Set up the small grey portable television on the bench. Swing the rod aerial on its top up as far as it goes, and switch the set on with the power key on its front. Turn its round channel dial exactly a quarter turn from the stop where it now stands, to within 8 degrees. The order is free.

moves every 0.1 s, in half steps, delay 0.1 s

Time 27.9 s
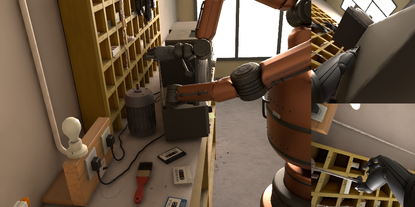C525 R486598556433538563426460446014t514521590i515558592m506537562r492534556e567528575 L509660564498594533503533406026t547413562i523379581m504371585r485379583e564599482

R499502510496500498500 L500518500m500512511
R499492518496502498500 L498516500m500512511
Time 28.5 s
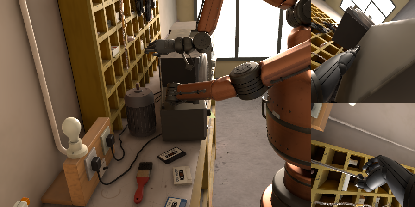C525 R487592561433540562426459447009t516526589i515558592m506537562r492534556e571523578 L509659564498595531502531405022t547413562i523383585m505374588r486381586e564598481

R562468541t499496501 L501472484i498501501r498500498e492480472
R575480544t499496501 L509470451i500497497m498507506r500497496
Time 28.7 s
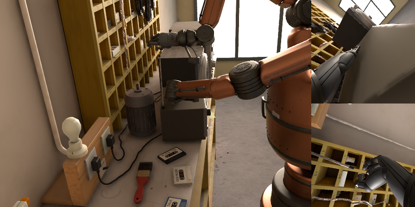C525 R492587564433541562426459447009t516525590i515558592m506537562r492534556e575517581 L509656564499596530503530405018t547413562i521385587m504379593r485383588e563597480

R572486538t499496500 L516474423i501495495m499498499
R554490527t499498500 L521482407i502495495m500493494
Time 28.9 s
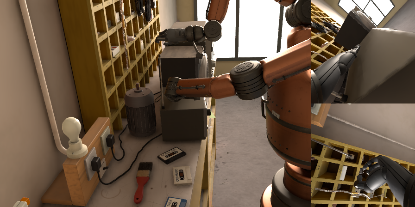C525 R500585569433541562426459447012t515523591i515558592m506537562r492534556e580512584 L511653557499596528503528404017t547413563i521384585m503383597r485383587e563594474

R531494516 L521486405m501491492r500496496
R512498507 L521488409m501493493
